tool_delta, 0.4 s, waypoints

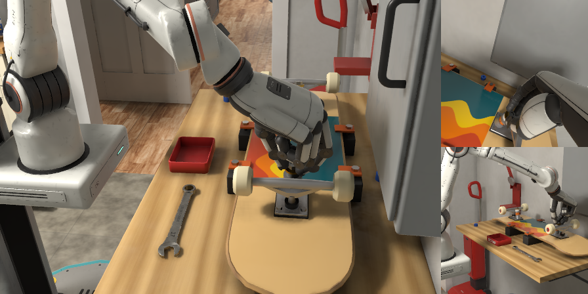R 107 432 697, 9 98 19, 98 -5 -20, 9, tips 22 51 176, 33 81 178, 9 83 178, -14 58 87, -30 56 80. Base. Camera 573, -2 50 87, 100 4 0

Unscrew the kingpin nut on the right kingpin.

R500501500500505436491t501515495i499495498m500491496r500501498l501501498 B500500500
